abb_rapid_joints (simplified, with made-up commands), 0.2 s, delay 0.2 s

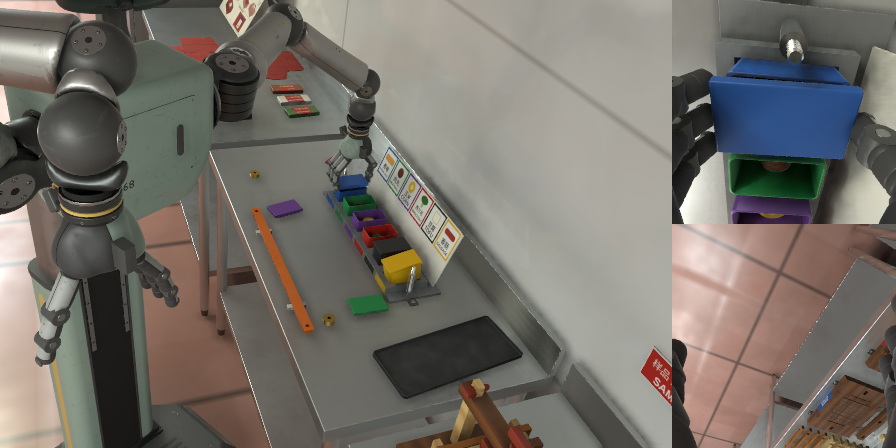R joints -15 147 35 101 -84 55 40, 455 -310 549, 0 0 -100, 0 100 0, 126, tips 0 -75 145, 23 74 147, 0 74 147, -23 74 147. L joints 78 120 -119 77 -53 13 -69, 36 765 83, 0 0 -100, 49 87 0, 84, tips 0 51 145, 23 -51 146, 0 -51 146, -23 -51 146. Torso joints 818. Base. Camera 961 -611 1101, -47 67 -58, 77 63 11
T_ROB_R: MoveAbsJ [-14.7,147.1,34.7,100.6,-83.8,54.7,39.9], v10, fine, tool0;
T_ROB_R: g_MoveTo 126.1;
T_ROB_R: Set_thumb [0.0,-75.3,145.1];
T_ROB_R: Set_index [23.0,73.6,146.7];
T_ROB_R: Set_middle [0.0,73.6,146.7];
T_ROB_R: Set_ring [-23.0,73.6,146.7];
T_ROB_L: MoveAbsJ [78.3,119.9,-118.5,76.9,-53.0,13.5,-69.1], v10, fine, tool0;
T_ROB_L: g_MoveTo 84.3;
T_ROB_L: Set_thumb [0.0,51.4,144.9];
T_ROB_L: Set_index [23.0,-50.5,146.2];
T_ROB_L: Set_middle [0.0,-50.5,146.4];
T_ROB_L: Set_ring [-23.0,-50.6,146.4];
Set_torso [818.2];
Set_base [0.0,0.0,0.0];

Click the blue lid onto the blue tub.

T_ROB_R: MoveAbsJ [-14.8,147.5,35.0,100.5,-83.7,54.8,40.3], v30, fine, tool0;
T_ROB_L: MoveAbsJ [81.4,117.1,-125.2,73.8,-49.2,14.4,-68.1], v150, fine, tool0;
T_ROB_L: g_MoveTo 69.3;
T_ROB_L: Set_thumb [0.0,19.3,140.9];
T_ROB_L: Set_index [23.0,-31.7,146.2];
T_ROB_L: Set_middle [0.0,-32.7,146.3];
T_ROB_L: Set_ring [-23.0,-32.7,146.4];
Set_base [-0.1,0.2,0.0];
